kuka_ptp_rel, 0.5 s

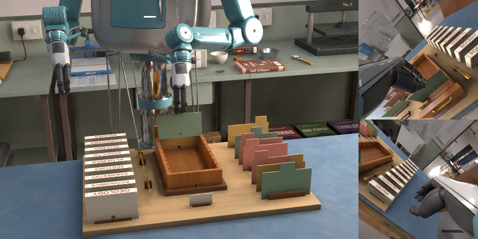R joints 11 12 -23 111 17 -78 -1, 422 -112 242, 0 0 -100, 87 49 0, 25, tips 15 27 125, 21 66 125, 4 67 125. L joints -11 21 -28 121 -18 -81 62, 328 212 174, 1 -3 -100, -89 -45 0, 0, tips 16 -40 124, 22 -54 125, 4 -53 124. Torso joints 580. Base. Camera 1687 703 690, -88 -32 -36, -33 94 -3

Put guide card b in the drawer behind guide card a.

R: GRIP(25.2)
L: PTP_REL {A1 -0.14, A2 -0.13, A3 -0.07, A4 -1.01, A5 -0.27, A6 1.00, A7 0.35}
